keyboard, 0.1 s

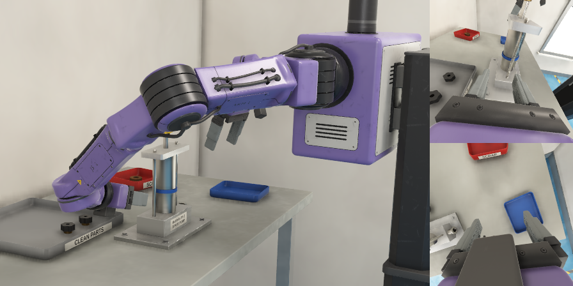R 28 365 1873, -29 94 20, 56 0 83, 94. L -172 422 1504, 40 30 87, 91 0 -42, 51. Base. Camera 1348, 1 19 98, 100 -3 0

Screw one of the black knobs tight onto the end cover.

L> a21 f2 w5 k8 j3 x9
